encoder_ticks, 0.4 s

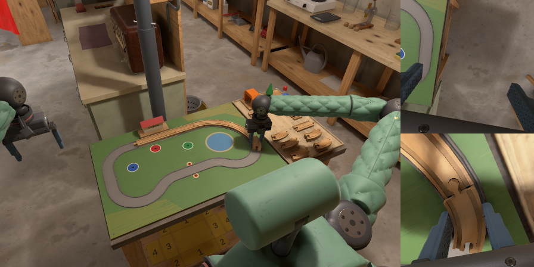R joints 112 67 -113 122 96 -82 -113, 637 -356 38, -1 1 -100, -25 -97 -1, 39. L joints 139 70 -110 107 113 -110 38, 618 484 363, 0 0 -100, -1 100 0, 110. Torso joints 445. Base. Camera -121 265 965, 67 -29 -68, -41 -91 -2
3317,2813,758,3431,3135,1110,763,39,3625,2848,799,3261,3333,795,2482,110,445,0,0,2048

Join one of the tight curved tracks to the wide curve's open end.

3307,2812,756,3430,3126,1118,764,25,3624,2848,799,3261,3333,795,2482,110,445,0,0,2048
